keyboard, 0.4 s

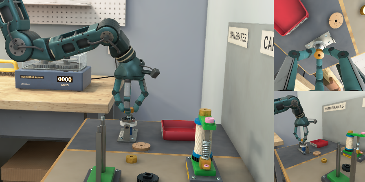R -18 274 1075, -1 100 0, -91 0 -43, 25, tips 0 -21 152, 17 10 152, -18 10 152. Camera 365, 1 20 98, 100 -3 0

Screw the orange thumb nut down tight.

> e4 z6 thumb 0 -7 2 index 7 3 2 middle -8 4 2
